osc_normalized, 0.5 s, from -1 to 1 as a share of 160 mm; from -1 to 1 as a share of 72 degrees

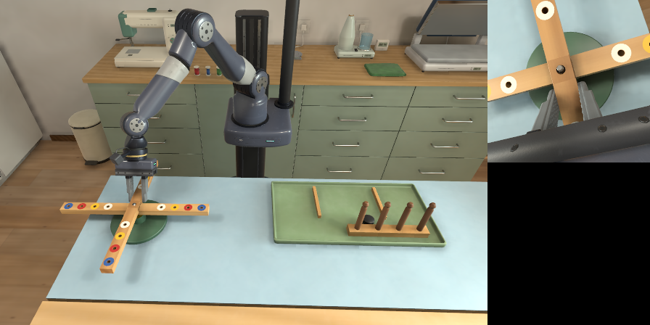R 576 -328 72, 47 0 -88, 2 -100 1, 29. Base. Camera 1226 27 766, -77 -4 -64, -4 100 -1

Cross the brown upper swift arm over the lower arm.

[0.007, -0.003, 0.019, -0.003, -0.007, 0.003, 0.99, 0.000, 0.000, 0.000]
